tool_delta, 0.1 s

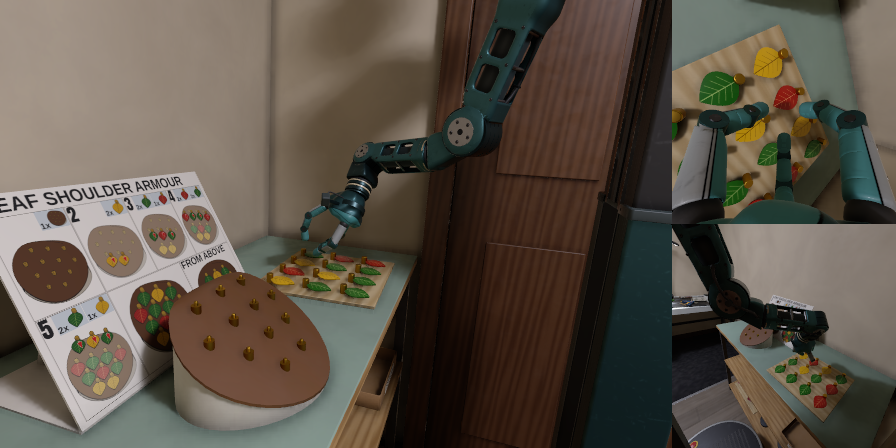R -35 261 940, -59 80 12, -22 -30 93, 42, tips 0 -30 153, 25 15 152, -26 15 153. Base. Camera 356, 1 22 98, 100 -5 0

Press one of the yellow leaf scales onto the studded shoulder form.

R490505507500499500501t500500500i501500501m500499500 B500500500
